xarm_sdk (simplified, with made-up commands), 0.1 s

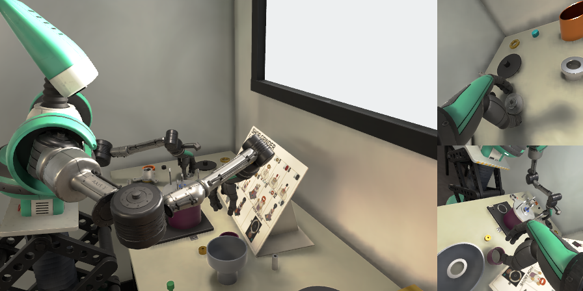R 458 -270 158, 0 0 -100, -43 90 0, 30, tips 15 24 124, 24 69 126, 7 69 126, -10 40 66, -21 39 60. L 510 278 18, 0 0 -100, -65 -76 0, 60, tips 15 -9 124, 24 -84 125, 7 -85 125, -10 -40 66, -21 -39 60. Base. Camera 153 -1034 651, 34 88 -35, 93 -37 -2
right.set_servo_cartesian([458.0, -269.9, 157.7, -179.9, 0.0, -154.7])
right.set_gripper_position(267)
right.move_thumb(14.7, 24.2, 124.4)
right.move_index(23.6, 69.4, 125.7)
right.move_middle(6.8, 69.2, 125.8)
right.move_ring(-9.8, 40.3, 66.0)
right.move_little(-21.0, 39.5, 59.6)
left.set_servo_cartesian([510.5, 277.5, 18.3, 179.9, 0.0, -40.2])
left.set_gripper_position(535)
left.move_thumb(15.1, -9.2, 124.5)
left.move_index(23.6, -84.4, 125.4)
left.move_middle(6.7, -84.8, 125.1)
left.move_ring(-9.8, -40.1, 66.5)
left.move_little(-20.9, -39.0, 59.9)
base.move(0.0, 0.0, 0.0)

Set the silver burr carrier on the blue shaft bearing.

right.move_thumb(14.8, 24.1, 124.4)
right.move_index(23.5, 69.5, 125.7)
right.move_middle(6.7, 69.4, 125.9)
right.move_ring(-10.1, 40.4, 65.3)
right.move_little(-21.6, 39.3, 59.0)
left.set_servo_cartesian([510.6, 277.5, 13.1, 179.9, 0.0, -40.2])
left.set_gripper_position(534)
left.move_thumb(15.2, -8.9, 124.5)
left.move_index(23.6, -84.0, 125.4)
left.move_middle(6.8, -85.0, 125.1)
left.move_ring(-9.8, -40.2, 66.6)
left.move_little(-21.0, -39.0, 60.4)
base.move(-0.1, 0.1, 0.0)
